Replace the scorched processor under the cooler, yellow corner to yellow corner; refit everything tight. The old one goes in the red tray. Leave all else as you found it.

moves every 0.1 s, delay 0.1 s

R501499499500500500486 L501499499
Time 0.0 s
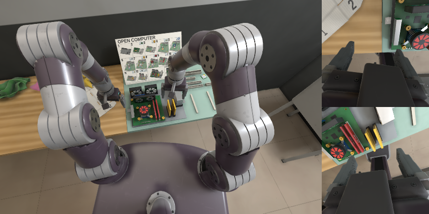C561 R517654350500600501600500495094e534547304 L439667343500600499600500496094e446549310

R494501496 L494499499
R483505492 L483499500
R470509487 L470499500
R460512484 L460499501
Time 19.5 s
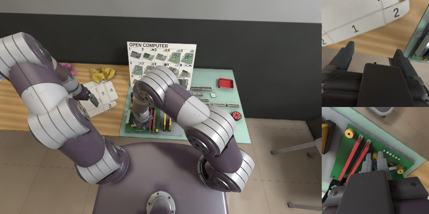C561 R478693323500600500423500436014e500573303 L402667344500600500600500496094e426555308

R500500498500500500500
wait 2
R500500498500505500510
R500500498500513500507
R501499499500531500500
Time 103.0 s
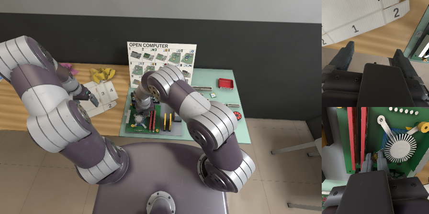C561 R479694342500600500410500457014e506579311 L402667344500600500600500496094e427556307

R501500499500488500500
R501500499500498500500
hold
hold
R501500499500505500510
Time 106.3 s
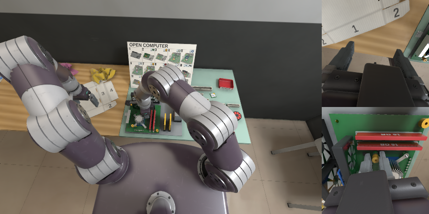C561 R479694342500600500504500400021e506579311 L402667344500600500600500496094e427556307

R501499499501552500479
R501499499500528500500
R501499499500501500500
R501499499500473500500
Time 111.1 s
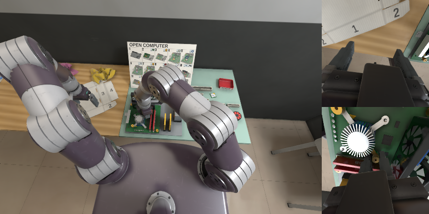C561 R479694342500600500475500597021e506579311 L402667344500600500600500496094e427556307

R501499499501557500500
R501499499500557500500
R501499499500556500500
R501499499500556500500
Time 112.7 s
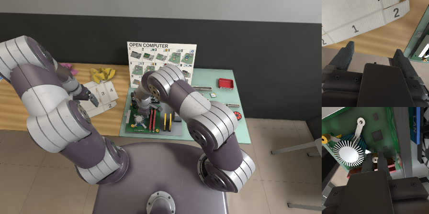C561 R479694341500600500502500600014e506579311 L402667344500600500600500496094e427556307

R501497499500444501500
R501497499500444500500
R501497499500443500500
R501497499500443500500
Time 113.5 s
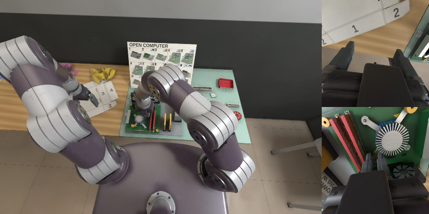C561 R479693342500600500400500492014e506579311 L402667344500600500600500496094e427556307

R501500499499488500500
hold
R501499499
R501497499
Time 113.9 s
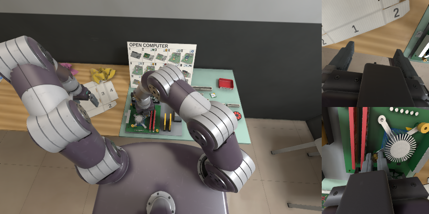C561 R479693342500600500404500472014e506579311 L402667344500600500600500496094e427556307

R501486499
R502472499501501500500
R508460499501505500500
R517456498500513500500
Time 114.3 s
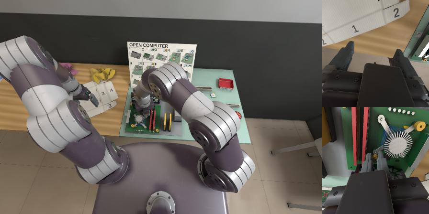C561 R480685341500600501403500474014e509571308 L402667344500600500600500496094e427556307

R533465499499529500500
R547477499499543500500
R555487499499550499500
R557492499500552499500
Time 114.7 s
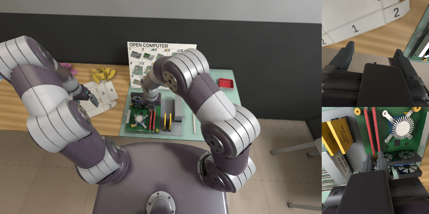C561 R495672342499600500402499521014e521559306 L402667344501600500600499496094e427556307

R557496499500552499500
R557499498500552499500
R557503498499552499500
R557507498499552499500
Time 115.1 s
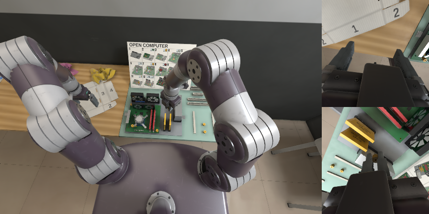C561 R515671342499600501436499577014e531556306 L402667344501600500600499496094e426556307

R557511499500552499500
R556515499500552498500
R554519499500552498500
R552522499500552499500
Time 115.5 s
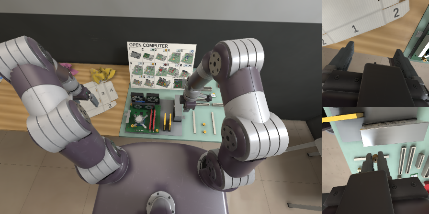C561 R539676342499600500507500600014e544557309 L402667344500600500600500496094e426556307

R552524499500552499500
R551525499500550499500
R542531498500540499500
R530536498500529499500
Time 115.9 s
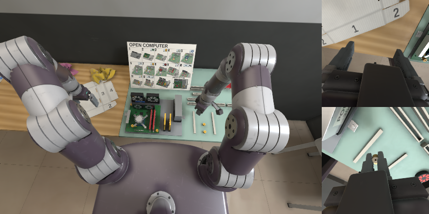C561 R560686342499600500573501568014e558564315 L402667344500600500600500496094e426556307

R516533499500515499500
R505525499
R501518498
R500512498501501500500
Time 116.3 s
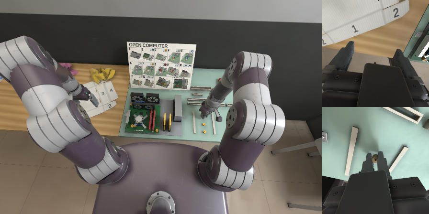C561 R568700342500600499588501547014e564577321 L401667344500600500600500496094e426556307

R500506499
hold
hold
hold
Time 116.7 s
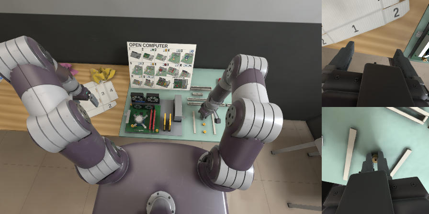C561 R568702342500600500589500546014e564578322 L402667344500600500600500496094e426556308

R501501499500500500512
hold
hold
hold
R500492499
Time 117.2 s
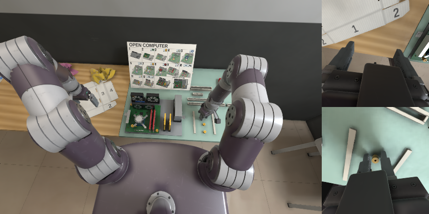C561 R568703342500600500589500546026e564578322 L402667344500600500600500496094e426556307

R500480499
R494469498500504500500
R482463496499512500500
R469464494499521500500
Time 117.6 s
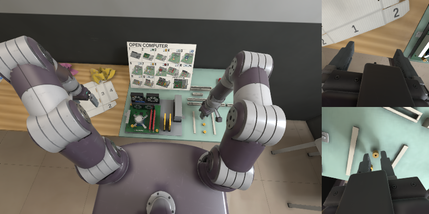C561 R567695342500600501590500544026e563572319 L401667344500600500600500496094e426556307

R458469492500529500500
R452474492500534500500
R451476491499535500500
R450479491499535501500
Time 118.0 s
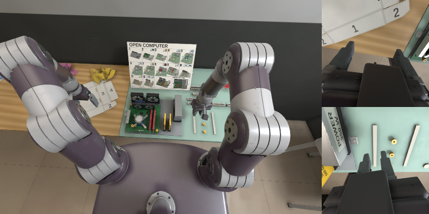C561 R549680339501600501600499500026e547558310 L402667344500600500600500496094e426556307

R449481490500535501500
R448485490500535501495
R447490490500535501500
R446495490500536501500
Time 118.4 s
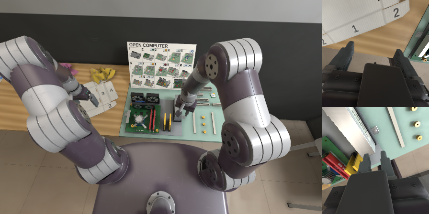C561 R529674336501600501590499457024e538554305 L402667344500600500600500496094e426556307

R445498490500536501500
R445499490500535501500
R446501490500535501500
R446503490500535502500
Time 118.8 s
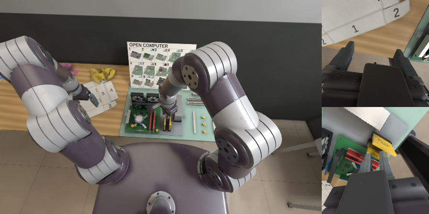C561 R503672331501600500551500414021e521556301 L402667344500600500600500496094e426556307

R446505490500536502500
R446506490500536501500
R446507490500535501500
R446510490500535501500
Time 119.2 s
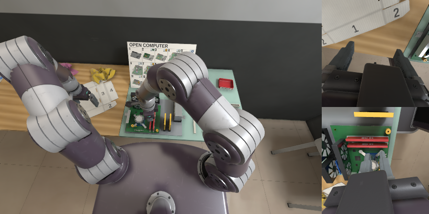C561 R483674328501600500508500400021e512560299 L402667344500600500600500496094e427556307

R447512491501535501500
R458517492501528501500
R476525495500515501500
R490526497
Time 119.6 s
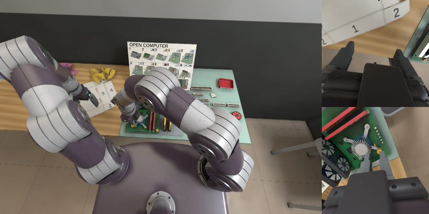C561 R462680324501600500462501408021e499570297 L402667344500600500600500496094e427556307

R498520498
R500512498
hold
hold
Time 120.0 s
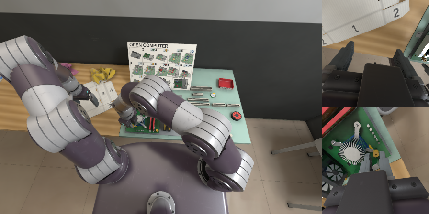C561 R459689324500600500458500409021e495577299 L402667344500600500600500496094e427556307

hold
hold
R501505499
R501511499
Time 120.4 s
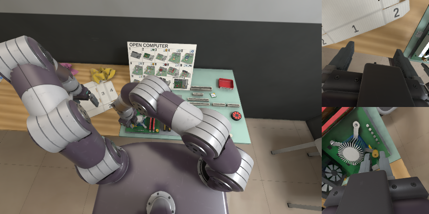C561 R459690324500600500458500409021e495578299 L402667344500600500600500496094e427556307

R501512499
R501509499
R501505499
hold
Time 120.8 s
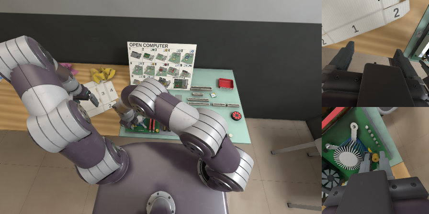C561 R459694324500600500458500409021e494581299 L402667344500600500600500496094e427556307

hold
R501498499500500500479
hold
hold
hold
